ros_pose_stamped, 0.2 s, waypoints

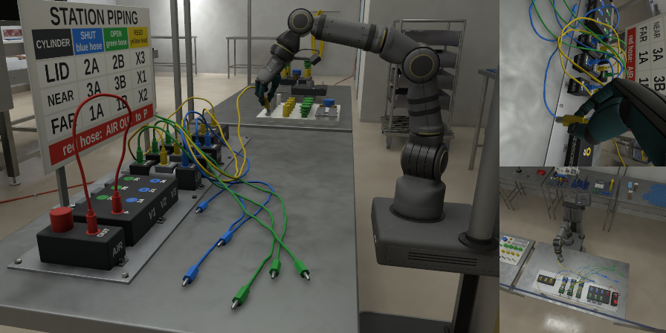R 490 67 157, 16 -36 -92, 61 77 -19, 2, tips 12 28 104, 14 48 105, 6 38 53. Base. Camera 295 1216 357, 19 -93 -31, -98 -20 0
pose: {position: {x: 0.4900, y: 0.0673, z: 0.1574}, orientation: {x: 0.305, y: 0.931, z: -0.148, w: 0.134}}
gripper: {position: 0.0022}
thumb: {thumb_x: 0.0123, thumb_y: 0.0280, thumb_z: 0.1040}
index: {index_x: 0.0139, index_y: 0.0479, index_z: 0.1049}
middle: {middle_x: 0.0056, middle_y: 0.0377, middle_z: 0.0528}
base: {forward: 0.0000, left: 0.0000, turn_left: 0.000}

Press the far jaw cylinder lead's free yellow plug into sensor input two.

pose: {position: {x: 0.5477, y: 0.0328, z: 0.1586}, orientation: {x: 0.314, y: 0.920, z: -0.127, w: 0.196}}
gripper: {position: 0.0000}
thumb: {thumb_x: 0.0173, thumb_y: 0.0501, thumb_z: 0.0949}
index: {index_x: 0.0177, index_y: 0.0272, index_z: 0.0951}
middle: {middle_x: 0.0055, middle_y: 0.0377, middle_z: 0.0528}
